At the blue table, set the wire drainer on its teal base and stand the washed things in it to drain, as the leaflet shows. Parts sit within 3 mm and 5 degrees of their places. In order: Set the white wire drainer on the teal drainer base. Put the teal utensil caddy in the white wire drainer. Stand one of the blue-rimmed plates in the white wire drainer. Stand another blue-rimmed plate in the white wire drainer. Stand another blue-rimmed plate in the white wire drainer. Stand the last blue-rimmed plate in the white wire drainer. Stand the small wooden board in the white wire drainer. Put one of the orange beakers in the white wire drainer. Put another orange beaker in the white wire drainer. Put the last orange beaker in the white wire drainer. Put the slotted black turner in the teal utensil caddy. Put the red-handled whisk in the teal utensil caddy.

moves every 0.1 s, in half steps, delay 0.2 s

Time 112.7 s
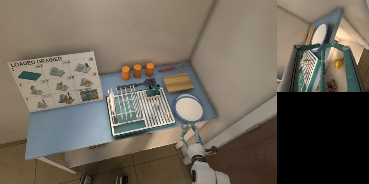C558 R583719330511542590494591459018t500484699i513507699m487508699e571667178

R499508532
R500510530
R499510528
R499508523
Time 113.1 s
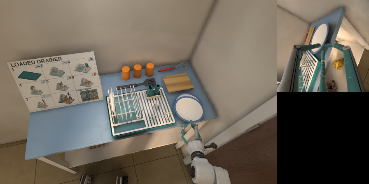C558 R583720335511543590495590458018t500484699i513507699m487508699e572671183

R499506519
R498504513
R497500506
hold
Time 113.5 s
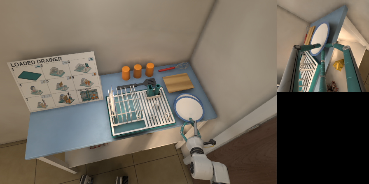C558 R584722339511543590495590457018t500484699i513507699m487508699e574674186

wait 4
R496498502
hold
hold
R496498500
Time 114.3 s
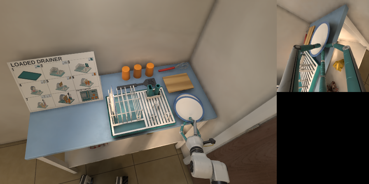C558 R584722340512543590495590457018t500484699i513507699m487508699e574674187

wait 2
Rt500504500i496498500m504498500
hold
Rm504497500
Rt500504500i496498500m504497500
